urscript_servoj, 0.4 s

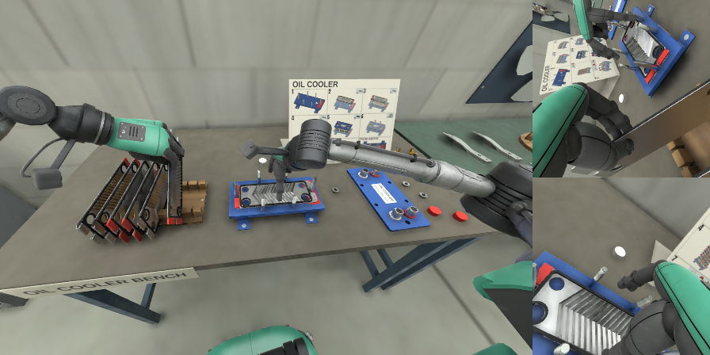R joints 72 57 -68 130 43 -85 77, 469 -142 946, 4 7 -100, 99 -13 3, 92, tips 14 -8 124, 23 96 127, 7 101 125, -10 43 56, -22 41 51. L joints 75 57 -60 107 99 -59 -64, 528 118 1010, 48 -11 -87, 14 99 -5, 0, tips 15 -40 124, 23 -54 125, 6 -54 125, -9 -41 58, -21 -40 53. Torso joints 241. Base. Head -14 37. Camera 140 -21 1296, 69 -19 -70, -24 -97 3
servoj([1.2506, 1.0004, -1.1810, 2.2749, 0.7538, -1.4898, 1.3407]) # right
rq_move(11) # right
set_thumb([0.014, -0.008, 0.124]) # right
set_index([0.023, 0.096, 0.127]) # right
set_middle([0.007, 0.101, 0.125]) # right
set_ring([-0.010, 0.043, 0.056]) # right
set_little([-0.022, 0.041, 0.051]) # right
servoj([1.3147, 0.9909, -1.0404, 1.8721, 1.7306, -1.0341, -1.1142]) # left
rq_move(255) # left
set_thumb([0.015, -0.040, 0.124]) # left
set_index([0.023, -0.054, 0.125]) # left
set_middle([0.006, -0.054, 0.125]) # left
set_ring([-0.009, -0.041, 0.058]) # left
set_little([-0.021, -0.040, 0.053]) # left
set_torso([0.241])
set_base([0.000, 0.000, 0.0000])
set_head([-0.2450, 0.6472])

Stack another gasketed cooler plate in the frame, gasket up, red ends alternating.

servoj([1.3156, 0.9154, -0.9963, 2.1412, 1.0800, -1.5233, 1.3848]) # right
rq_move(0) # right
set_thumb([0.015, -0.010, 0.124]) # right
set_index([0.024, 0.103, 0.125]) # right
set_middle([0.007, 0.103, 0.125]) # right
set_ring([-0.010, 0.041, 0.063]) # right
set_little([-0.021, 0.039, 0.055]) # right
servoj([1.2796, 1.1138, -0.9808, 2.0627, 1.6420, -0.8739, -1.1099]) # left
set_thumb([0.017, -0.056, 0.118]) # left
set_index([0.022, -0.046, 0.122]) # left
set_middle([0.006, -0.046, 0.121]) # left
set_ring([-0.010, -0.041, 0.057]) # left
set_little([-0.021, -0.042, 0.051]) # left
set_base([0.000, 0.000, -0.0001])
